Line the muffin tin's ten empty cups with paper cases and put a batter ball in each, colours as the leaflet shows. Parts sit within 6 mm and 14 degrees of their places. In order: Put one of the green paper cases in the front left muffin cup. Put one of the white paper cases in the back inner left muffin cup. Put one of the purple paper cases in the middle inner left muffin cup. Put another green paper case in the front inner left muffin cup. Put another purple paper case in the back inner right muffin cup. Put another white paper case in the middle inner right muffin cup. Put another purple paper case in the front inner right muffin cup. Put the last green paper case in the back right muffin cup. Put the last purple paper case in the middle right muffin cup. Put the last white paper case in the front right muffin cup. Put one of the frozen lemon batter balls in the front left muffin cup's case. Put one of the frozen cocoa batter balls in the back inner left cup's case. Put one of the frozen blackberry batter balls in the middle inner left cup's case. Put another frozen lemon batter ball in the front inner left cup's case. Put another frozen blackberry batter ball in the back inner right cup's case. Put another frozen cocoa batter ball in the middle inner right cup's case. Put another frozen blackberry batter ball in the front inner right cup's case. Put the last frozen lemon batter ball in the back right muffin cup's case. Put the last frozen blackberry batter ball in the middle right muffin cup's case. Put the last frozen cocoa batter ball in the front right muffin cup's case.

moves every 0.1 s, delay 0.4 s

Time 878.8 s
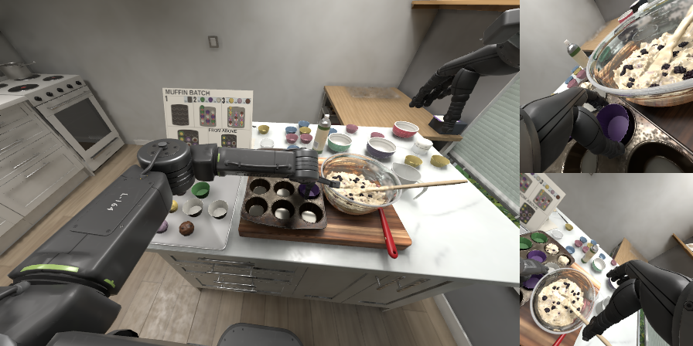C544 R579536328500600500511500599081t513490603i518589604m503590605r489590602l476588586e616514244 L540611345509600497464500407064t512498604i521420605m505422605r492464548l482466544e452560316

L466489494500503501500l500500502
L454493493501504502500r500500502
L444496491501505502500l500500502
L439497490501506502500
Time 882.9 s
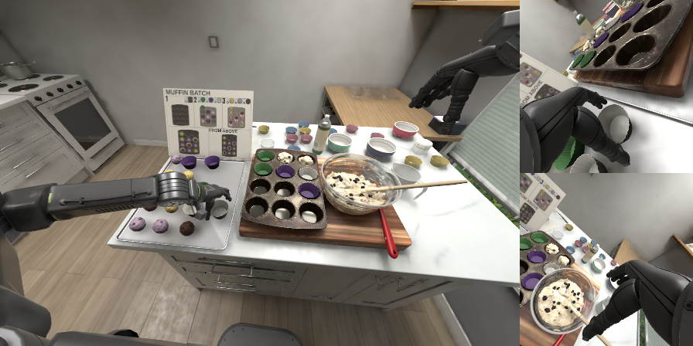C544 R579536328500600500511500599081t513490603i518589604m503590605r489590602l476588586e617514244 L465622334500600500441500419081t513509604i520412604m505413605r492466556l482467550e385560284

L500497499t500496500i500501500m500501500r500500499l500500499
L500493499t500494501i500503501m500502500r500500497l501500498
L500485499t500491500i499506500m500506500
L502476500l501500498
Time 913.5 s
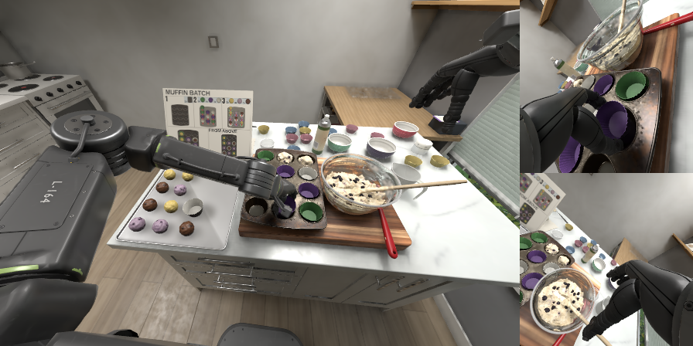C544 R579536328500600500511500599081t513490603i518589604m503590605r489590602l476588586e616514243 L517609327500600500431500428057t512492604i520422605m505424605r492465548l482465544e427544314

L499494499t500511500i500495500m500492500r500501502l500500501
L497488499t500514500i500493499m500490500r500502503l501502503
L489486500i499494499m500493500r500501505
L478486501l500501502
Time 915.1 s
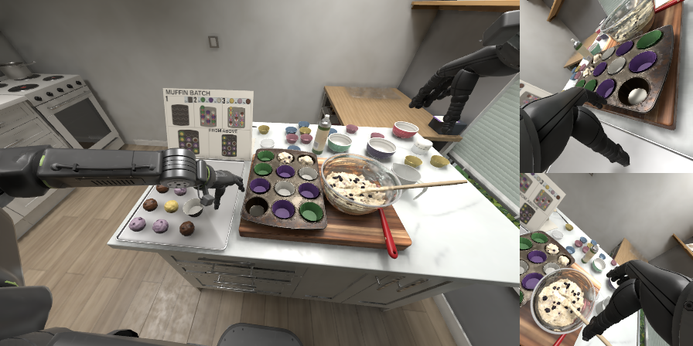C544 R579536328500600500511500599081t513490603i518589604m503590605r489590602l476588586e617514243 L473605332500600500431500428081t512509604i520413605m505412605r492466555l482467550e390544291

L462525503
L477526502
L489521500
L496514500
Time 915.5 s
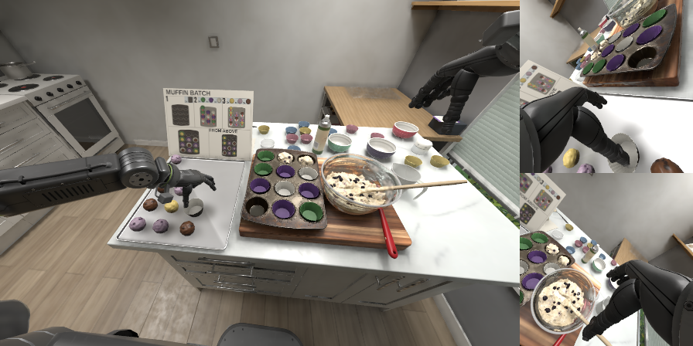C544 R579536328500600500511500599081t513490603i518589604m503590605r489590602l476588586e617514244 L450608335500600500431500428081t512509604i520412605m505412605r492466555l482467550e378549273

L499507499
Re499500501 Le501497503
hold
hold
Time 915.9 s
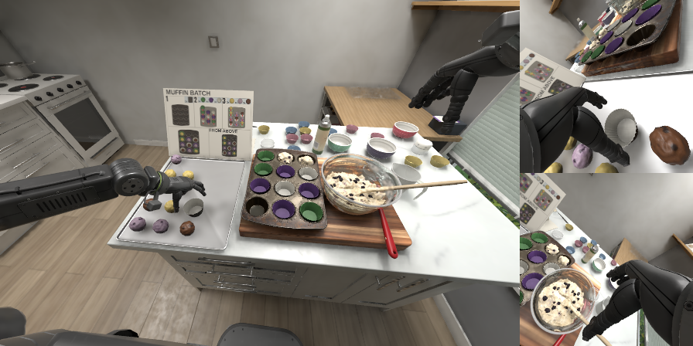C544 R579536328500600500511500599081t513490603i518589604m503590605r489590602l476588586e617514244 L442616336500600500431500428081t512509604i520412605m505412605r492466555l482467550e376552268

hold
hold
L501506499
L502513499
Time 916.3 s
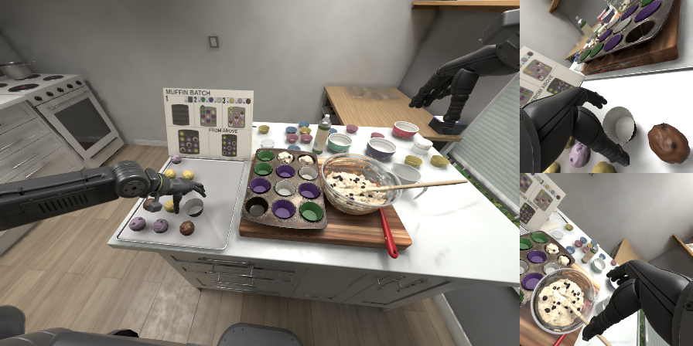C544 R579536328500600500511500599081t513490603i518589604m503590605r489590602l476588586e617513244 L442617336500600500431500428081t512509604i520412605m505412605r492466555l482467550e376551268

L502514499
L501510499
hold
hold
L500500499
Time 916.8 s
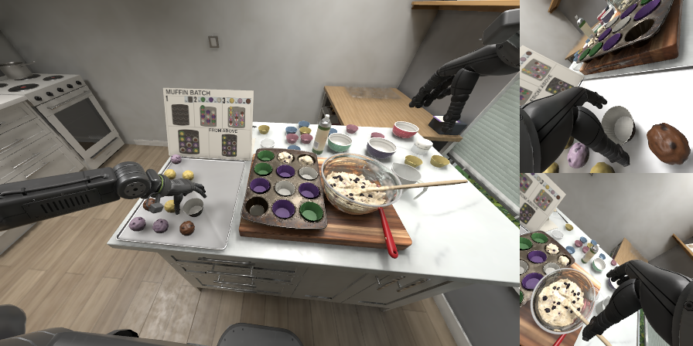C544 R579536328500600500511500599081t513490603i518589604m503590605r489590602l476588586e617514244 L442619336500600500431500428081t512509604i520412605m505412605r492466555l482467550e376551269

hold
hold
hold
hold
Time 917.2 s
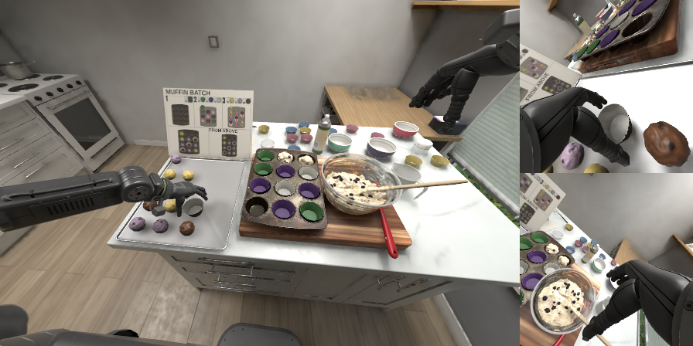C544 R579536328500600500511500599081t513490603i518589604m503590605r489590602l476588586e617514244 L442622336500600500431500428081t512509604i520412605m505412605r492466555l482467550e377552270

L501499499
L502499499
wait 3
L499499499501499500500t500494501i500505501m500502500
L498499499501497500500t500488501i500511501m500508500
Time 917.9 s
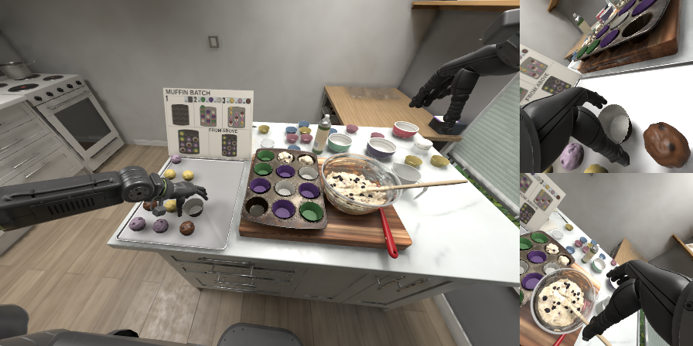C544 R579536328500600500511500599081t513490603i518589604m503590605r489590602l476588586e617514244 L443622336500600500431500428081t512509604i520412605m505412605r492466555l482467550e377552270

Lt500486501i500514501m500512500
Lt500490500i500510500m500512500
L500497499t500496500i500503500m500505500
L500493499t500502500i500498500m500505500
L500485499t500495500i500501500m500501500
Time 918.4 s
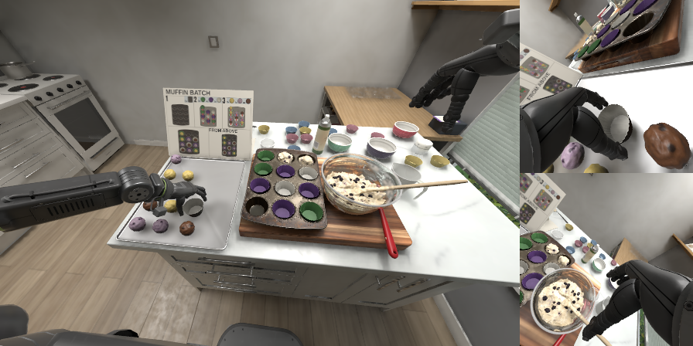C544 R579536328500600500511500599081t513490603i518589604m503590605r489590602l476588586e617514244 L443622336500600501432500426069t512501605i519421606m505417605r492466555l482467550e377552270

L501477499t501490500i500504500m500503500r500500498l501500498
L504466498
L510457498500501500500i500504500r500500497
L524457496t500492500m500504499l500500498
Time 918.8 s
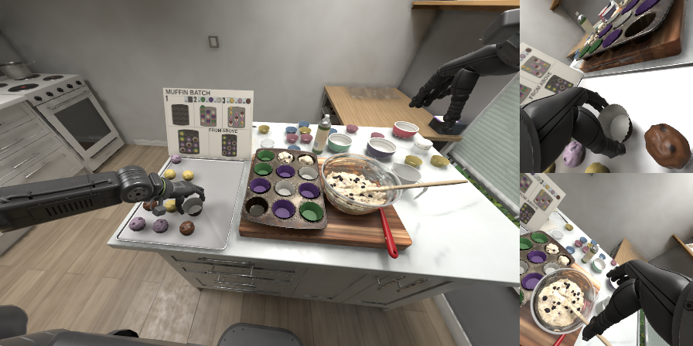C544 R579536328500600500511500599081t513490603i518589604m503590605r489590602l476588586e617513244 L442620336500600501433500426062t512499605i520424606m505425605r492466555l482467550e377552269

L538463495r500500498e511482522
L551475494r500500498l500500498
L558486493
L562494492500501499500m500503500r500499498l500499498
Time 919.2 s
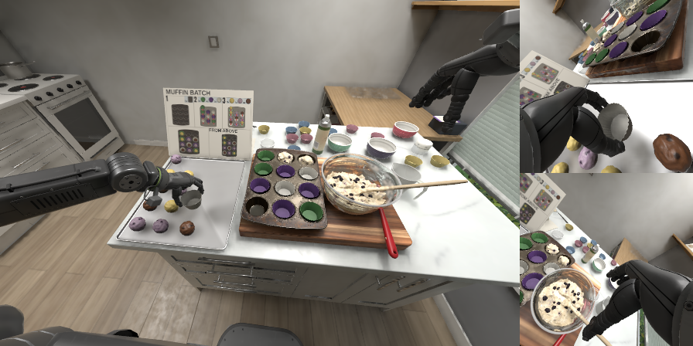C544 R579536328500600500511500599081t513490603i518589604m503590605r489590602l476588586e617514244 L444610336500600501433500426058t513496604i520424605m505425606r492466553l483467548e376551268

L563498492
L563500492500501499500e541487548
L563501492500501499500r499499499l500499499e544489546
L558505492e547495542
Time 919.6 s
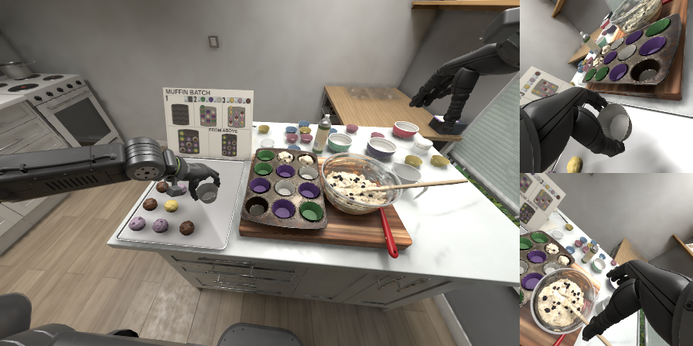C544 R579536328500600500511500599081t513490603i518589604m503590605r489590602l476588586e617513244 L461600334499600501432500426058t513496604i520425605m505425605r492467551l482467546e381544277

L551511493e542500535
L537517495
L524520496
L511517498
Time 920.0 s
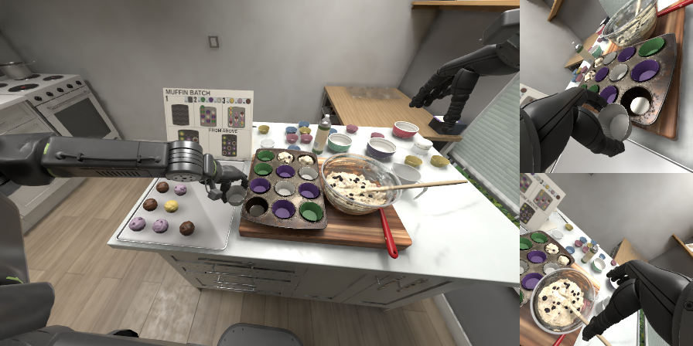C544 R579536328500600500511500599081t513490603i518589604m503590605r489590602l476588586e617513243 L483601332499600500431500427058t512495604i520425605m505425605r492465549l482465544e394540294

L504511498
L500506499
hold
hold
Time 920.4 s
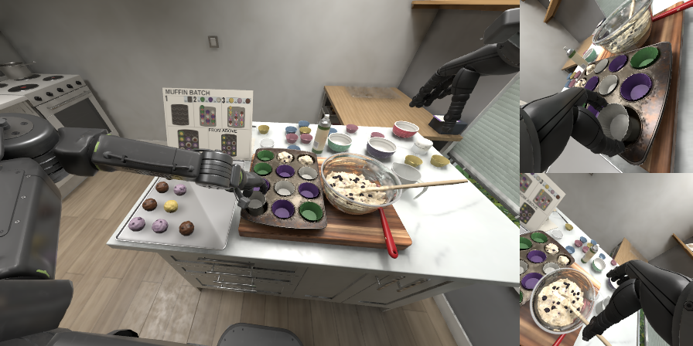C544 R579536328500600500511500599081t513490603i518589604m503590605r489590602l476588586e616513243 L495606330500600500431500427058t512495604i520425605m505425605r491465549l482465544e406541304

hold
hold
L499499499
hold
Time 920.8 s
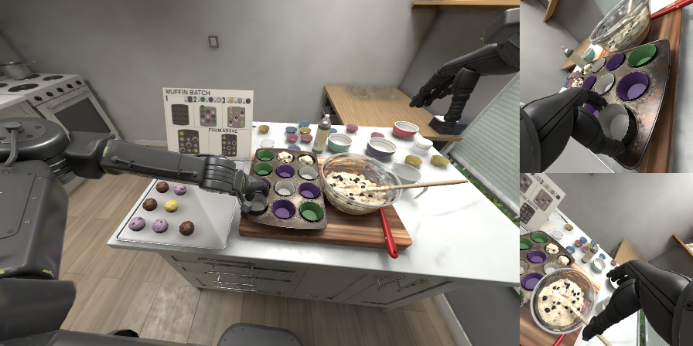C544 R579536328500600500511500599081t513490603i518589604m503590605r489590602l476588586e617513243 L496608330500600500431500427058t512495604i520425605m505425605r491465549l482465544e408543305

L498499499
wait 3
L499503499t500494500m500503500
L499506499t500498500i500501500m500501500
L499507499t500501500i500499500m500499500
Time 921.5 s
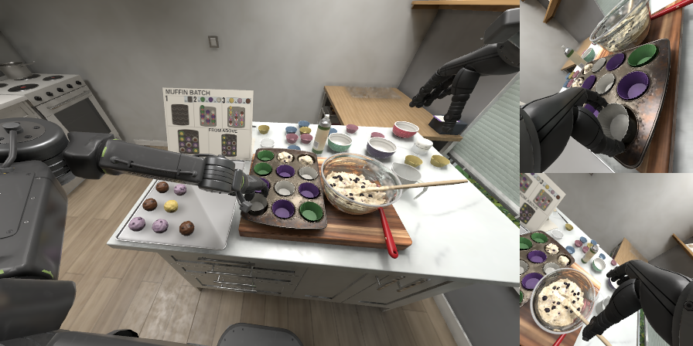C544 R579536328500600500511500599081t513490603i518589604m503590605r489590602l476588586e616513243 L496608330500600500431500427058t512495604i520425605m505425605r491465549l482465544e407543305

Lt500501500i500498500m500498500
Lt500502500i500498500m500498500
L499498499t500502500i500498500m500497500
L499494499t500506500i500495500m500495500r500500501l500500501
L498489499i500496500r500501504l500501503
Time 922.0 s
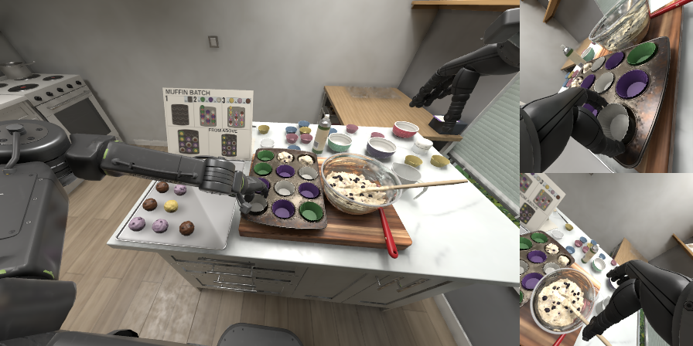C544 R579536328500600500511500599081t513490603i518589604m503590605r489590602l476588586e616513243 L496610331500600500431500427060t512496604i520424605m505425605r491465549l482465544e407544305

L492486504
L483486510r500500503l500502504
L469489519r500500502l501501502
L457493526r500500502l501501502e472494478
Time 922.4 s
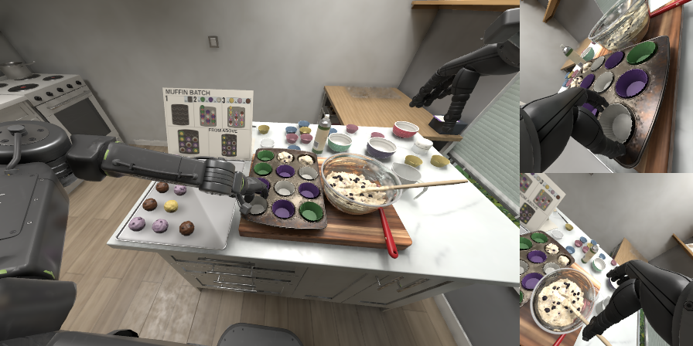C544 R579536328500600500511500599081t513490603i518589604m503590605r489590602l476588586e616513243 L496610330500600500431500427066t512500604i520420605m505421605r491465549l482465544e407544305

L449496531
L444498534r500500502l500500501
L442498536l500500501
L441499537
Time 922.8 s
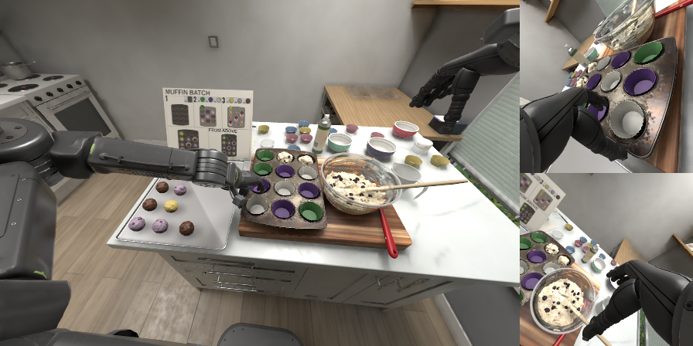C544 R579536328500600500511500599081t513490603i518589604m503590605r489590602l476588586e616513243 L491606334500600500431500427073t512503604i520418605m505418605r491466553l482467548e403542302

L442499537
L442500536
L442499536e492505491
L441500536
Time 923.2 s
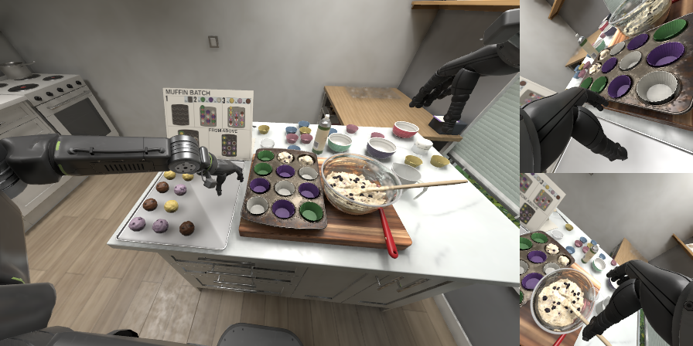C544 R579536328500600500511500599081t513490603i518589604m503590605r489590602l476588586e617514243 L473605345501600500431500428073t512503604i520418605m505418605r491466555l482467550e393542293

L442501536501501501500
L443505535
L448513532
L456520527
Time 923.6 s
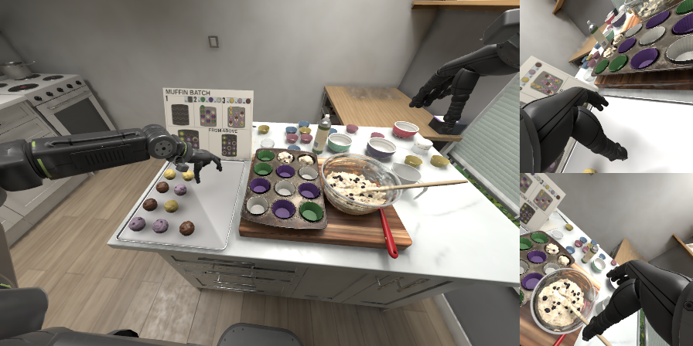C544 R579536328500600500511500599081t513490603i518589604m503590605r489590602l476588586e617514243 L453605358501600500431500427073t512503604i520418605m505418605r491466555l482467550e388544288

L470525519
L482526510
L492521504e505507507
L498514500
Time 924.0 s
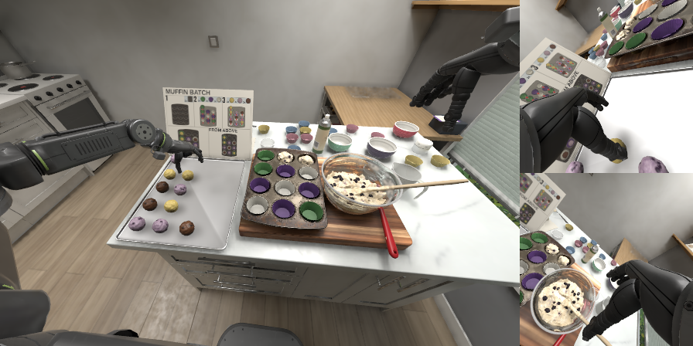C544 R579536328500600500511500599081t513490603i518589604m503590605r489590602l476588586e617513243 L433606371501600500431500428073t512503604i520418605m505418605r491466556l482467550e388548288

hold
L501502499
hold
L500500499
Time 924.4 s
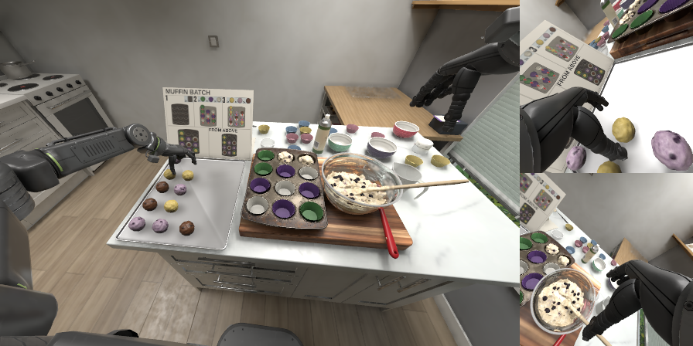C545 R579536328500600500511500599081t513490603i518589604m503590605r489590602l476588586e617513243 L425615376500600500431500428073t512503604i520418605m505418605r491466556l482467550e390553291

hold
hold
hold
hold
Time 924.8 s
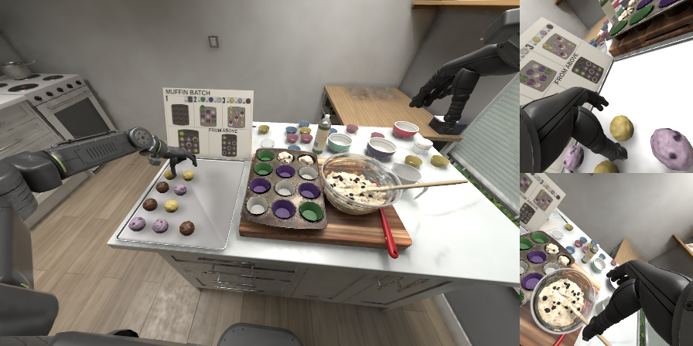C544 R579536328500600500511500599081t513490603i518589604m503590605r489590602l476588586e617514243 L425617376500600500431500428073t512503604i520418605m505418605r491466556l482467550e391553291

L501499498
hold
hold
L501499499
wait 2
L500511499t500494500i500506500m500506500
L499521499t500488500i500512500m500511500
L499522499t500488500i500512500m500512500
L499514499t500488500i500512500m500512500
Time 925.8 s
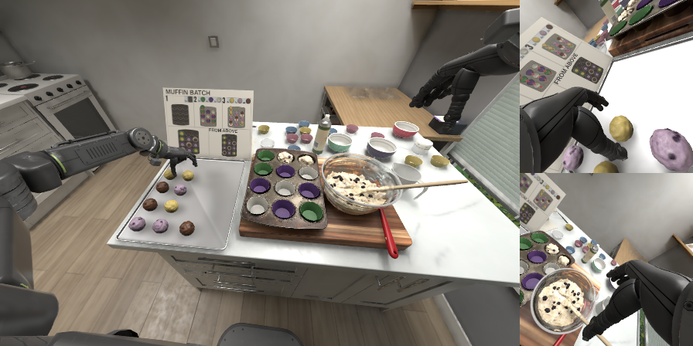C544 R579536328500600500511500599081t513490603i518589604m503590605r489590602l476588586e617514243 L425617376500600500431500428073t512503604i520418605m505418605r491466556l482467550e391553291

L500506499t500488500i500512500m500512500
Lt500498500i500501500m500501500
Lt501494499i499502499m500501499r500500498l500500499
Lt501493499m500501499l501500498
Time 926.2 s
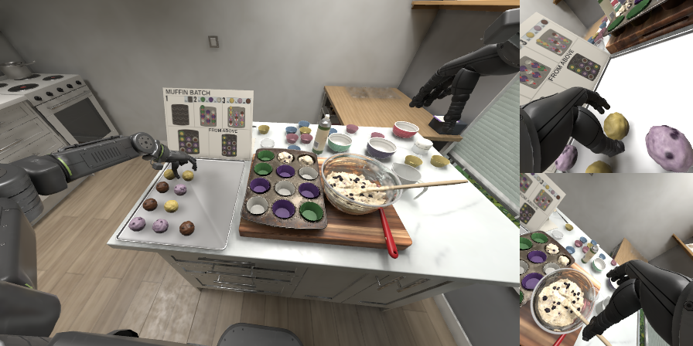C544 R579536328500600500511500599081t513490603i518589604m503590605r489590602l476588586e617514243 L425622376500600500431500428053t512493604i520429605m505428605r491466556l482467550e391556292

L500496499t501493499i499504499m500504499r500500497
L500492499i500505500l501500498
L500484499r500500498l500500498
L502476499t500493499i500505500r500500498l500500498
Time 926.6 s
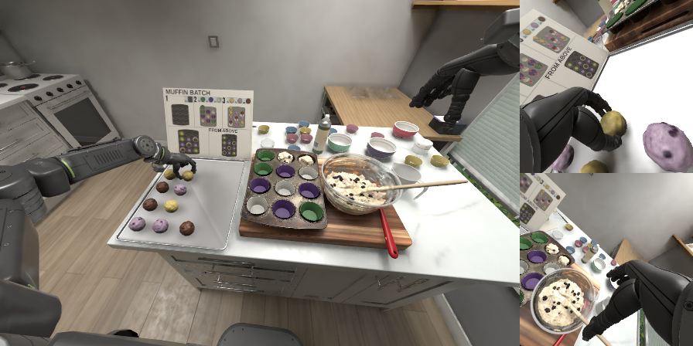C544 R579536328500600500511500599081t513490603i518589604m503590605r489590602l476588586e617514243 L425624376500600500431500428040t512487604i520435605m505435605r491466555l482467550e391557292

L507464500r500500498l500500498
L515457502e503480503
L529456505r500499498l500499499
L542461508
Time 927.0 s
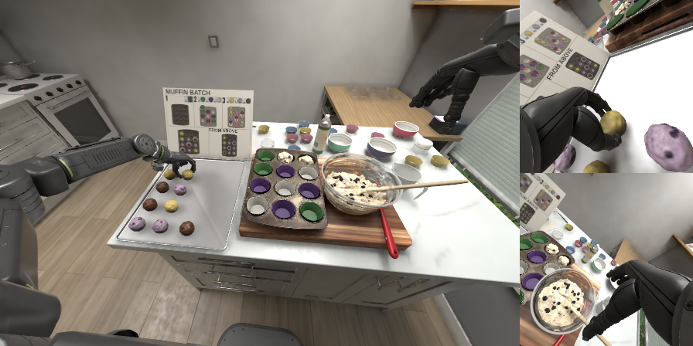C545 R579536328500600500511500599081t513490603i518589604m503590605r489590602l476588586e617513243 L425622376500600500430500428038t513486604i520435605m505436605r492466552l483467547e391556292

L553473510
L560483511e530487526
L563492512r500499499l500499499e535490528
L564496512500499500500e538492527
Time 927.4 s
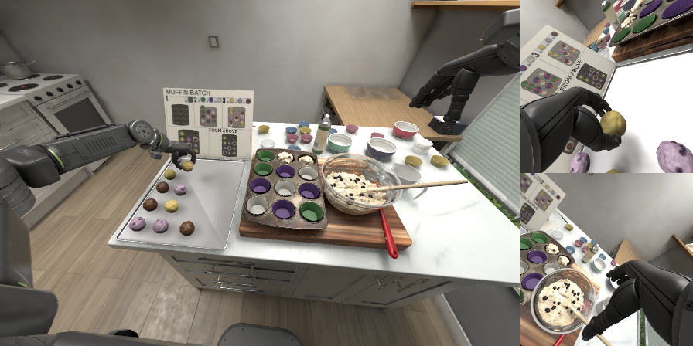C544 R579536328500600500511500599081t513490603i518589604m503590605r489590602l476588586e617514243 L430609377500600501431500428037t513486604i520436605m505436605r492466550l482467545e391550292

L564498511e541495527
L564499511e544498526
L564499511e547499524
L564499512e551502523
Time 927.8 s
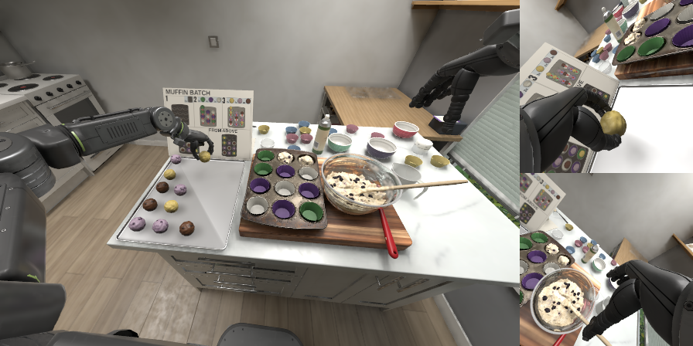C544 R579536328500600500511500599081t513490603i518589604m503590605r489590602l476588586e617513243 L449602381500600500431500428037t512486604i520436605m505436605r492465549l482466545e400545300

L564500512e555503521
L564501512e558507518
L560503511e557511514
L553506509e554515511
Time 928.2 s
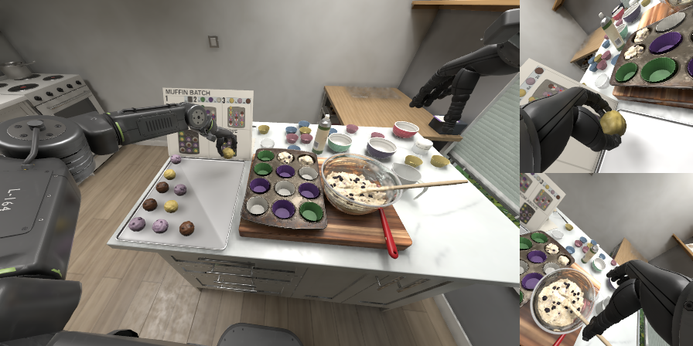C544 R579536328500600500511500599081t513490603i518589604m503590605r489590602l476588586e617514243 L468602385499600500431499427037t512486604i520436605m505436605r492464548l482465544e414543308

L541510507e545515506
L529514504e535514503
L516513502
L506510500
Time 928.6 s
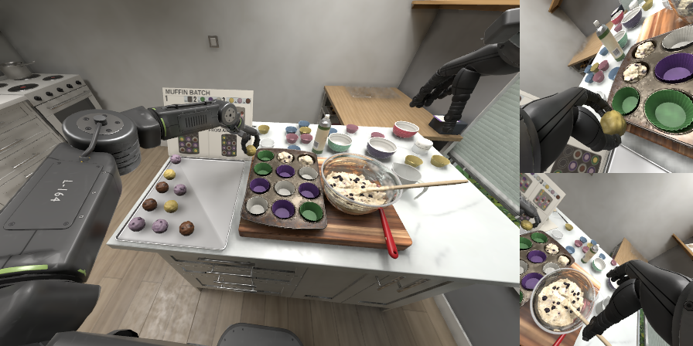C545 R579536328500600500511500599081t513490603i518589604m503590605r489590602l476588586e616513243 L492602390499600499431499427037t512486604i520436605m505436605r492464548l482465544e433545315

hold
hold
hold
hold
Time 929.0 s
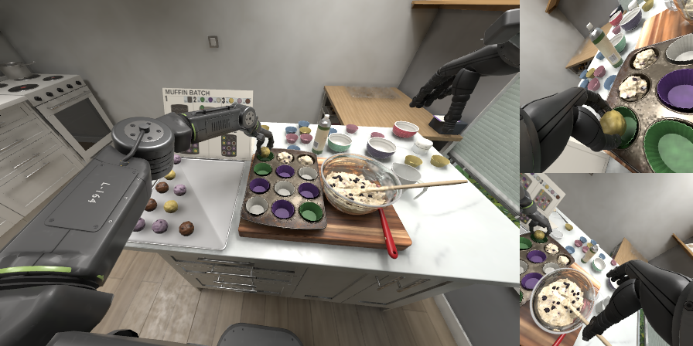C545 R579536328500600500511500599081t513490603i518589604m503590605r489590602l476588586e616514243 L504607393499600500431499427037t512486604i520436605m505436605r492464548l482465544e446549316

hold
hold
L497499499
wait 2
L498499498
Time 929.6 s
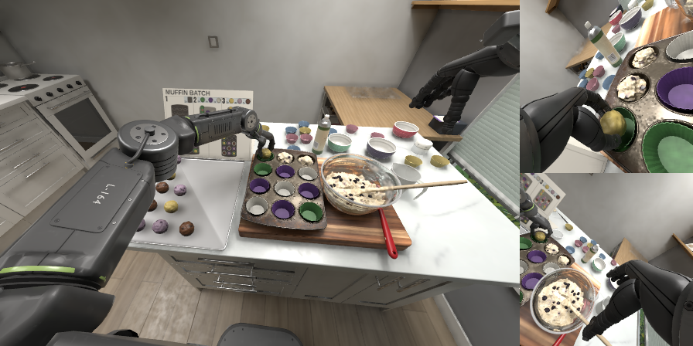C545 R579537328500600500511500599081t513490603i518589604m503590605r489590602l476588586e616514243 L505608393500600500431500427037t512486604i520436605m505436605r492464548l482465544e446550316

hold
hold
hold
L499503498t500497500i500502500m500501500
L500506498t499500500i500501500m500501500
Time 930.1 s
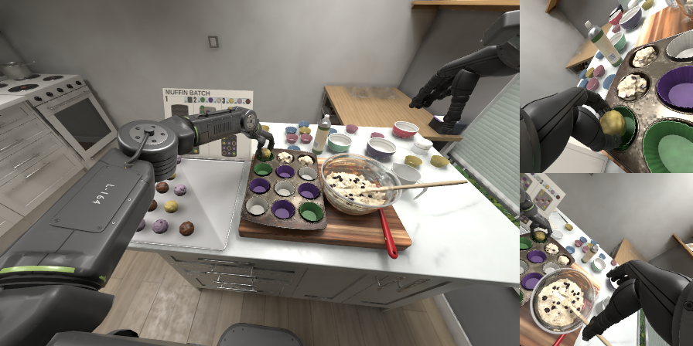C545 R579537328500600500511500599081t513490603i518589604m503590605r489590602l476588586e617514243 L505608393500600500431500427037t512486604i520436605m505436605r492464548l482465544e446550316

Lt500501500i500499500m500499500
L500501498t500501500i500498500m500498500
L499496498t501502500i500497500m500497500
L498492497t500503500i500496500m500496500
L492488491t500509500i500491500m500491500r500502502l500501502
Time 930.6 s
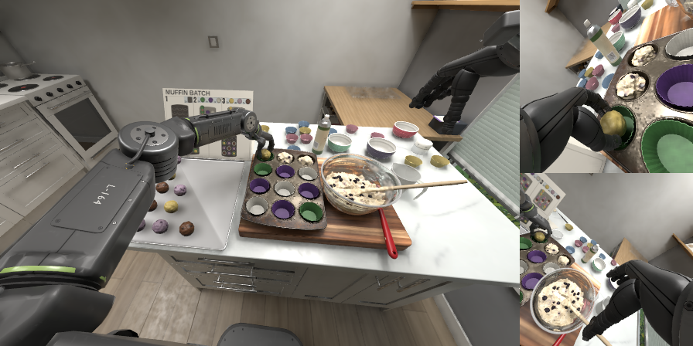C545 R579536328500600500511500599081t513490603i518589604m503590605r489590602l476588586e617514243 L505610393500600500431500427039t512487604i520435605m505436605r492464548l482465544e446551316

L485487483500501500500t500513500i500487500m500487500r500501504l500502503
L474489470500502500500t500512500i500489500m500488500l501502503
L466492460500504499500r500500502l501501503e445475488
L459495451499505499500r500500502
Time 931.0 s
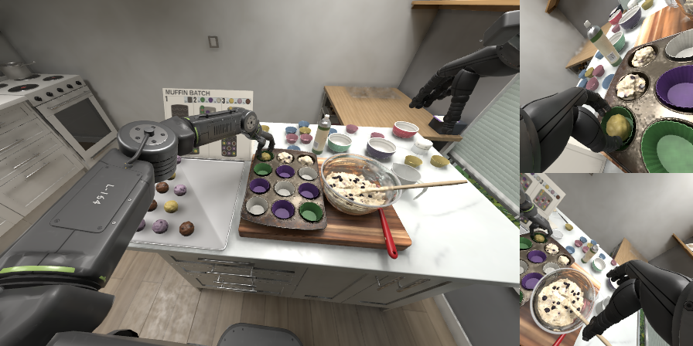C545 R579537328500600500511500599081t513490603i518589604m503590605r489590602l476588586e616514243 L505609393500600500431500427045t512489604i520431605m505432605r492464549l482465544e446551316

L455498446499505499500
L454499444498505500500r500500502l500500501
L454499443498506500500l500500501e442489469
L454499443498506500500l500500501
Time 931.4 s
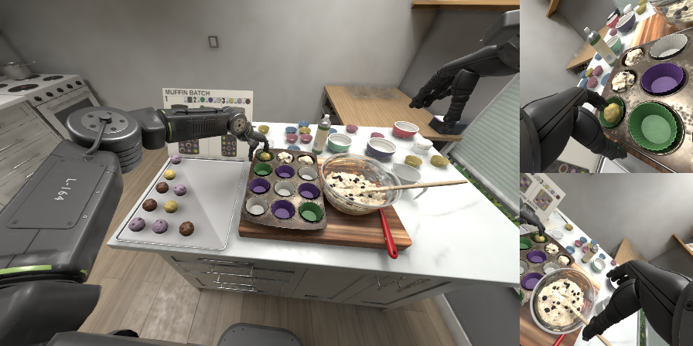C545 R579536328500600500511500599081t513490603i518589604m503590605r489590602l476588586e616514243 L496605383500600501429501429071t512502604i520419606m505419605r492466552l482468548e432543314

L454500443498506500500r500500501e443506461
L454500444499506500500e443514456
L453500444499506500500e447517452
L454500444499506500500e451519447
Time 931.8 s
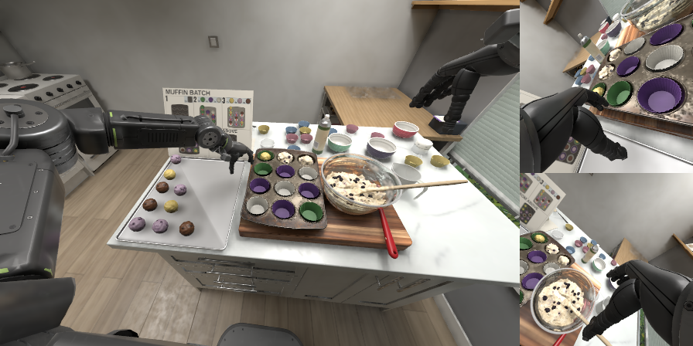C544 R579536328500600500511500599081t513490603i518589604m503590605r489590602l476588586e617514243 L481605365500600501425501434072t512503604i520419606m505418605r492466555l482468549e411536306

L454500444498506500500e455524442
L454502445499506500500
L455505446499506501500
L459513450499505501500
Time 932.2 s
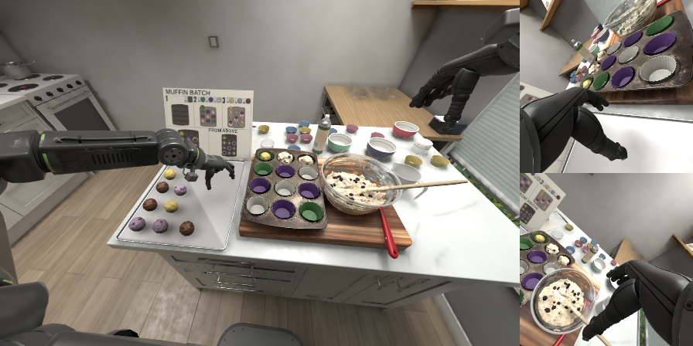C544 R579536328500600500511500599081t513490603i518589604m503590605r489590602l476588586e617514243 L465605346501600501421501439072t512503604i520419606m505418605r492466555l482468550e391539291

L466520457498505501500
L476526469
L485527481499503500500
L492522491
